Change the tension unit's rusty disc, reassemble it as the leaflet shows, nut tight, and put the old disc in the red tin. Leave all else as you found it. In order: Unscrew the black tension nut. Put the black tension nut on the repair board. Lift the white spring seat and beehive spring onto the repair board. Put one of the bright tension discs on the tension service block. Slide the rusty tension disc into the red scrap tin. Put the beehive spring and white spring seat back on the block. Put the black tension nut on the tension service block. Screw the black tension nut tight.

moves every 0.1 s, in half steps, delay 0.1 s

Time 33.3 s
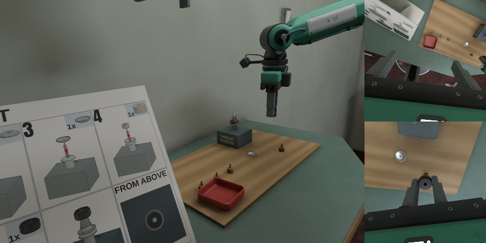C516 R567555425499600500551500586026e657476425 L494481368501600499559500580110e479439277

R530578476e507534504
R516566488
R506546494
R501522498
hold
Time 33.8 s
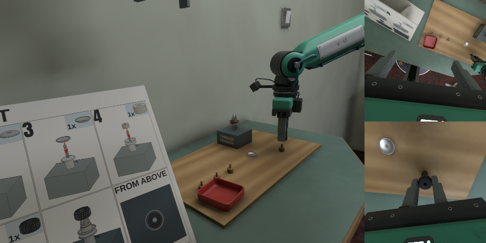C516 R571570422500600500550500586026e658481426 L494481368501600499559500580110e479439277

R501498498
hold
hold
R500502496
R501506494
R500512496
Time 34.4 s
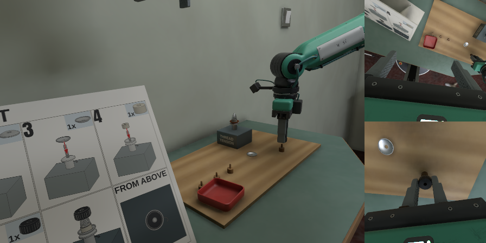C516 R571571422500600500551500586026e657481426 L494481368500600499559500580110e479439277

R501514498
R501514498
R501512498
hold
hold
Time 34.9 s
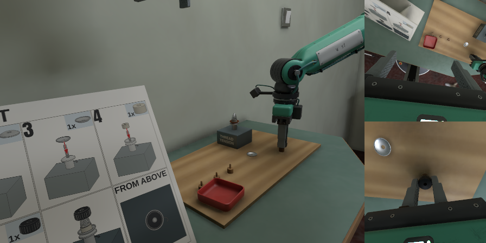C516 R571575422500600500551500586026e656481427 L494481368501600499559500580110e479439277

R500498496
hold
R501498498500498500510
R501498498500498500508
hold
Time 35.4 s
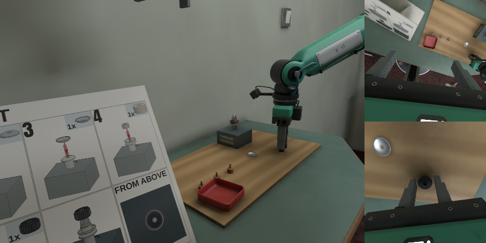C516 R571575422500600500550500587034e656481427 L494481368501600499559500580110e479439277

hold
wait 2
R501478498500500500496
R499458497
R495440501500502500500
R486432508501504498500
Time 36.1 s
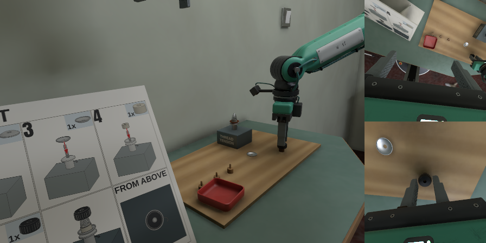C516 R571570421500600500550500587030e658480426 L494481368501600499559500580110e479439277

R463432525501506498500e470466504
R442438538500508500500
R428452546500508500500
R422460552500508500500
R419470553502508501500
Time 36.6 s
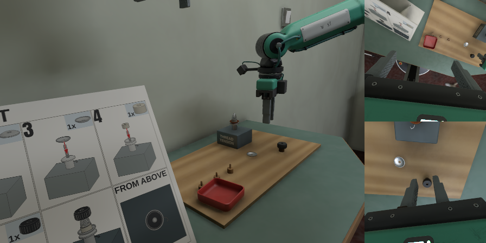C516 R558555431500600500555500583030e644469427 L494481368501600499559501580110e479439277

R421478554502508501500
R429488547502506501500
R443498539500506500500e434500506
R468514521
R489528507
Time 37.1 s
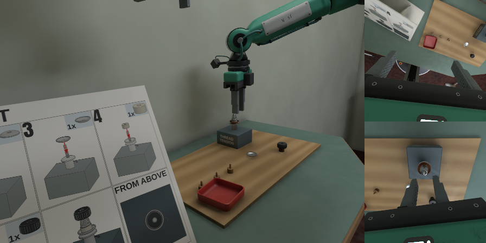C516 R540552444501600500560500580030e626465429 L494481368500600499559500580110e479439277

R500532500
R502530497
R500516496
R499504497502500501500
hold
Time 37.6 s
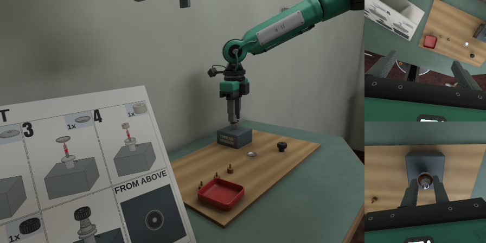C516 R539559444500600500560500580030e624467429 L494481368500600499559501580110e479439277

hold
R502496497500500500483
hold
R501498498
hold
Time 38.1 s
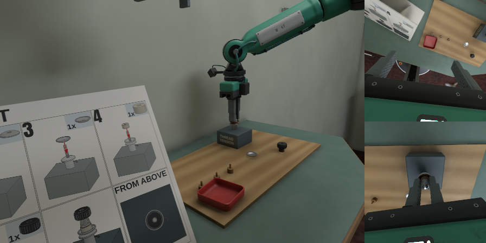C516 R539559444500600500560500580017e624467429 L494481368501600499559500580110e479439277

hold
hold
R502478497
R500458496
R499438495
R498430487
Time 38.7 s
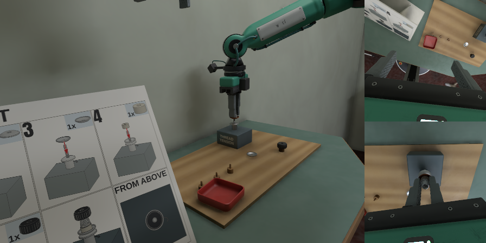C516 R539552444500600500560500580017e626464428 L494481368501600499559501580110e479439277

R493428464
R487434438
R480454415e485474489
R477476399
R475500394
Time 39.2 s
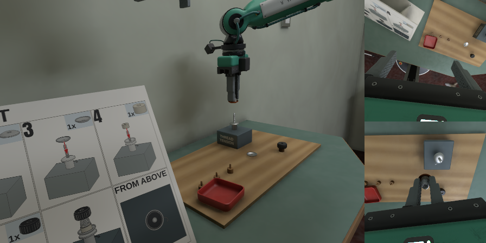C516 R535539427500600501560499580017e624457425 L494481368501600499559500580110e479439277

R477514395
R476532397
R478544402
R479560412e434508499
R482572423
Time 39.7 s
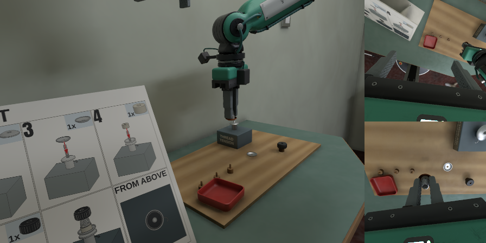C516 R529549402501600501561499580017e610453423 L494481368501600499559500580110e479439277

R489584443499500502500
R492590461
R496574479
R499552493
R501526498
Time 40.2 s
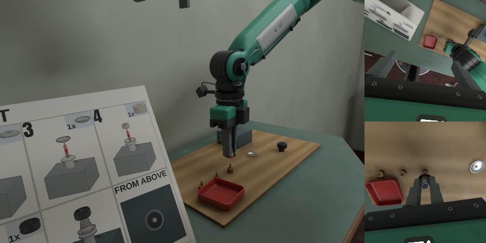C516 R527569394500600500561500580017e597459423 L494481368501600499559501580110e479439277

hold
hold
hold
R502504497
R502508497
R502514497
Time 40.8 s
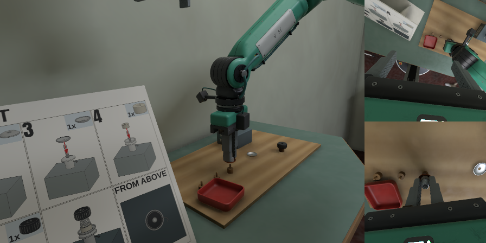C516 R527570394500600500561500580017e596460423 L494481368500600499559500580110e479439277

R500514496
R500516496
R501512498
R501508498
hold
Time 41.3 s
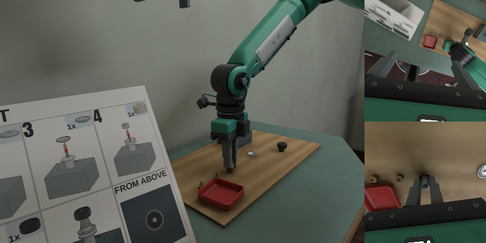C516 R527574394500600500561500580017e594462424 L494481368501600499559500580110e479439277

hold
R501498498500500500510
hold
hold
hold
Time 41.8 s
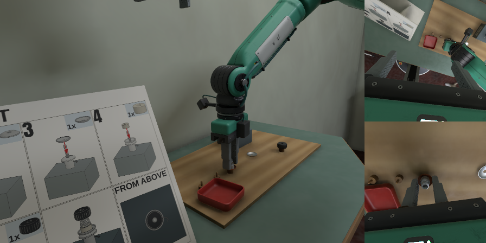C516 R527575394500600500561500580027e594462424 L494481368501600499559500580110e479439277

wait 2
R499478497500500500512
R501454498
R503426502e535476499
R504410509
R506398526
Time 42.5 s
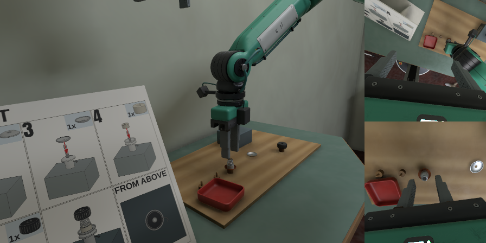C516 R527561395500600500561500580039e601457423 L494481368501600499559500580110e479439277

R512400544
R517410563
R520426578
R523446593
R525464602e550522513
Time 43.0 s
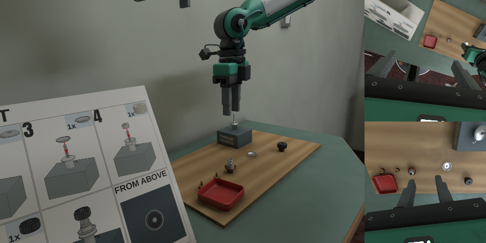C516 R532541412500600500560500580039e619453424 L494481368501600499559500580110e479439277

R526486607
R526508604
R524536599
R520558585
R515576559
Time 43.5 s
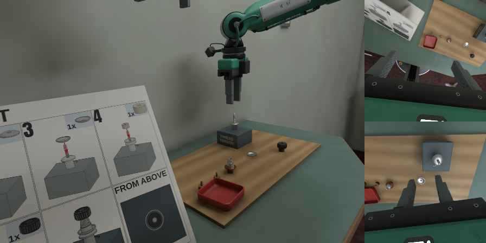C516 R538545439500600499560501580039e626461427 L494481368500600499559500580110e479439277

R510582535
R505570515
R502546501e486522508
R500522496e490516506
hold
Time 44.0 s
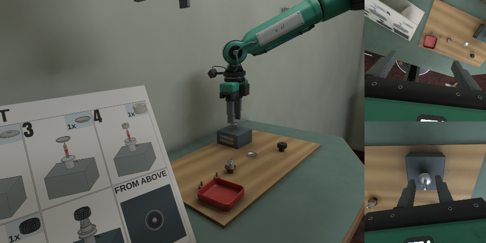C516 R539561444500600500560500580039e624468430 L494481368501600499559500580110e479439277

R501498498
hold
R501494498500498500503
R500476496
R502452492
R507432476
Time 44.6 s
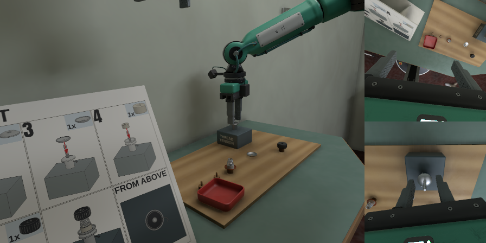C516 R539558444500600500560500580042e625466429 L494481368501600499559501580110e479439277

R513428457
R519452430
R524490413
R525534411e512508502
R524564422
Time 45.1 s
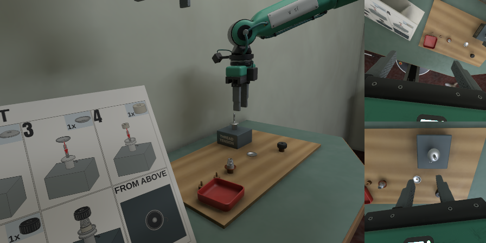C516 R543548429500600500560500580042e632462427 L494481368501600499559500580110e479439277

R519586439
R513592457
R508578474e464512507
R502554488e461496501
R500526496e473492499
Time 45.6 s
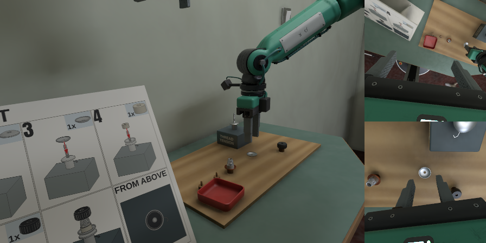C516 R547569417500600500560500580042e625465429 L494481368501600499559501580110e479439277

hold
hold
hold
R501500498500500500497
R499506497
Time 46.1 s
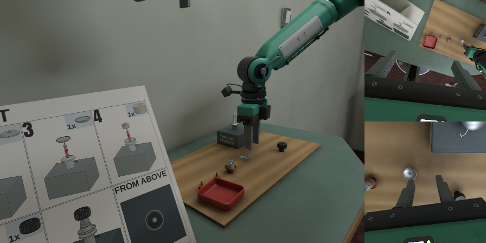C516 R547572417500600500560500580041e624464429 L494481368500600499559501580110e479439277

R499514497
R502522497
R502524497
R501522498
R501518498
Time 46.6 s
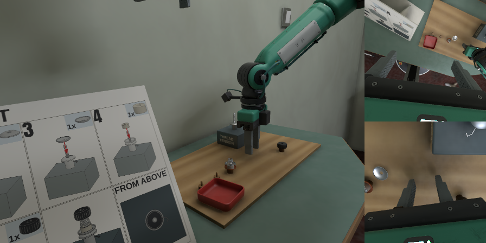C516 R547577417500600500560500580039e621466429 L494481368501600499559500580110e479439277

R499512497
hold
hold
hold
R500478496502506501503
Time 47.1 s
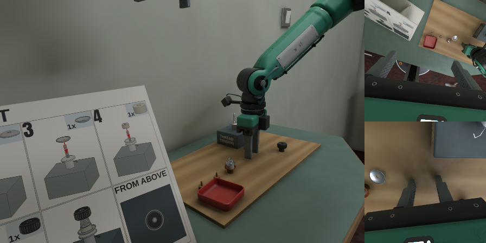C516 R547579417500600500560500580039e620467430 L494481368501600499559500580110e479439277

R495462493502514501500
R482458483500524500500
R467466472498532499500
R457476466500536500500
R454488464500536500500
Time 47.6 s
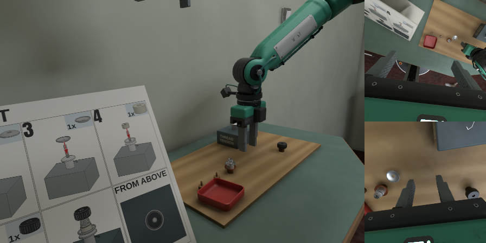C516 R541571413500600500576500565042e615461427 L494481368500600499559500580110e479439277

R455498463500536500500
R456504464500536500500
R459516467499538502500
R466528471499536502500e442514492
R479534481500524500500e457522499
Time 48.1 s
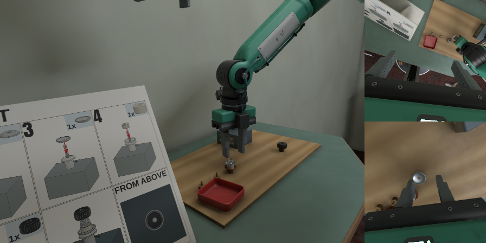C516 R530574405500600500593500536042e600460424 L494481368500600499559500580110e479439277

R492532493500510500500e471522502
R499518497
hold
R502498497
hold
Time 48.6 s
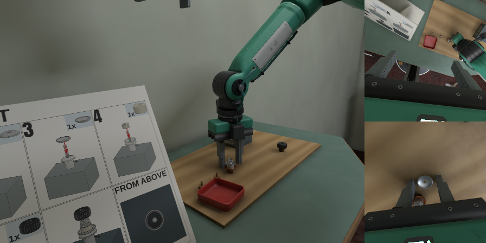C516 R529579404500600500595500532042e596462425 L494481368500600499559501580110e479439277

R501498498500502500482
hold
hold
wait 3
R499476497
R500450500
